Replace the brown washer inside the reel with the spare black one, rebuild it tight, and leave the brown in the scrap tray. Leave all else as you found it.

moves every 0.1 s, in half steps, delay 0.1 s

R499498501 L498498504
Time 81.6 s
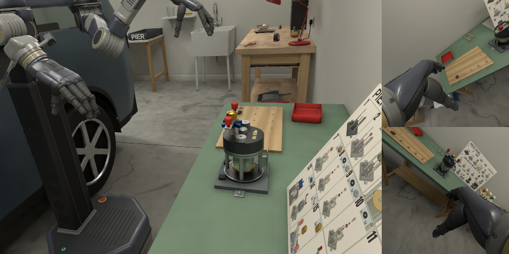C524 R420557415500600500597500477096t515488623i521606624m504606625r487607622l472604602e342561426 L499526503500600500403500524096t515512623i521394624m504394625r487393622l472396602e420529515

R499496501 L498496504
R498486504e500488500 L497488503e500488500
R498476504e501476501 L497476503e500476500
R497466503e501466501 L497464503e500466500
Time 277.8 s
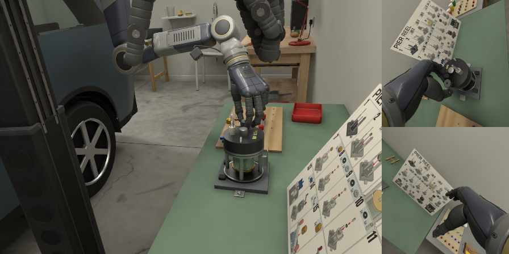C524 R500509314500600500600500492096t515488623i521606624m504606625r487607622l472604602e421513311 L528572414500600500462500592029t515475625i524432625m506432626r490460566l479461559e450536466

L497500503
Lt500494500i500505500m500506500
hold
Lt500494500i500505500m500506500
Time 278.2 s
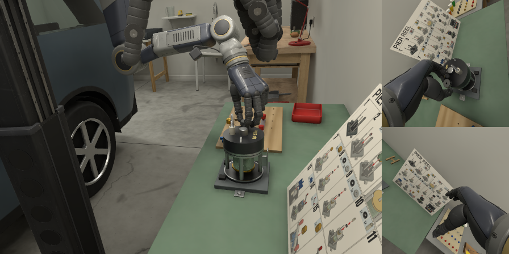C524 R500509314500600500600500492096t515488623i521606624m504606625r487607622l472604602e421513311 L528572414500600500461500592023t515473625i524434625m506435626r490460566l479461559e450536466

Lt500500499i500505500m500506500
Li500505500m500501499
Lt500498499i500501500m500502499
Lt501491498i499501499m500504498r500500499
Lt501486497i499503498m500506498r500500497l500500498
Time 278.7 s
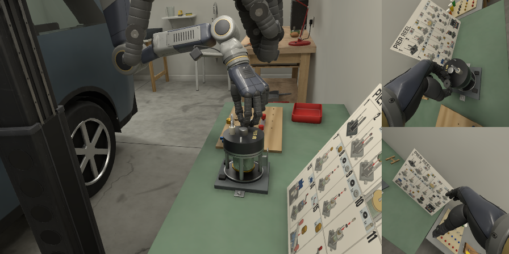C524 R500509314500600500600500492096t515488623i521606624m504606625r487607622l472604602e421513311 L528572414500600500461500592020t515473624i524438626m506438626r490460566l479461559e451536466

Ll501500497
Lt501489498i499504499r500500497
L499498501500482500500i499505499m499507498r500500497l501499497
L499498501500448500500r500500497
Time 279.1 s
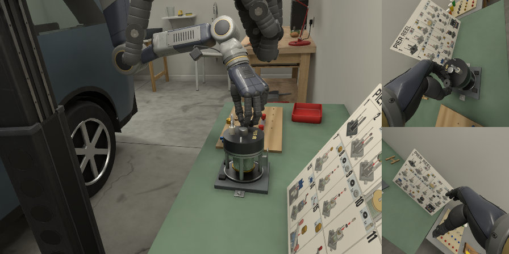C524 R500509314500600500600500492096t515488623i521606624m504606625r487607622l472604602e421513311 L528572414500600500460500592017t515470624i524438625m507438626r490460563l479461557e450536466

L497500503500426500500t500489497r500500497l500500498
L497500503500420500500i499504499m500506497r500500497l500500498
L497500503500420500500
L500500503499418499500t501488496i499505498m500508496r500499498l500499498
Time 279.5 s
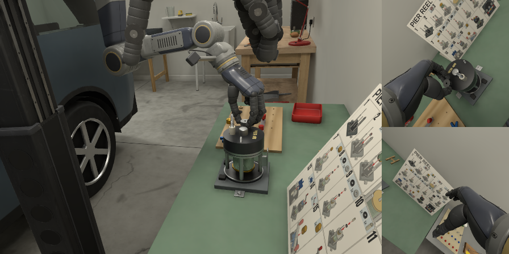C524 R500509314500600500600500492096t515488623i521606624m504606625r487607622l472604602e421513311 L528572414500600501419499558017t515470624i524438625m506437626r490460559l479460554e443536468

L500498503499436499500t502486496i499506498m500509496r500499498
L500498503499468499500t501490498i499504499m500507498
Lr499499499l500499499
Lt501489497
